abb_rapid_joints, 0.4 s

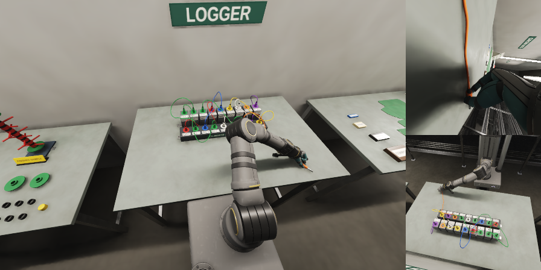R joints 2 69 -57 103 -27 6 46, 280 -452 861, -60 -38 -71, 54 -84 0, 2, tips 13 29 104, 13 50 106, 6 37 58. Torso joints 577. Base. Camera 15 146 1544, 63 -10 -77, -16 -99 0
MoveAbsJ [1.8,68.9,-56.6,103.0,-27.1,6.5,45.9], vmax, fine, tool0;
g_MoveTo 1.7;
Set_thumb [12.6,29.1,104.3];
Set_index [12.9,50.1,106.0];
Set_middle [5.6,36.9,58.1];
Set_torso [576.6];
Set_base [0.0,0.0,0.0];

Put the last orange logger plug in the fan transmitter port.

MoveAbsJ [1.2,65.2,-56.1,103.2,-28.0,9.2,44.1], vmax, fine, tool0;
g_MoveTo 0.0;
Set_thumb [14.3,42.2,99.7];
Set_index [15.9,32.4,99.3];
Set_middle [5.6,36.9,54.5];
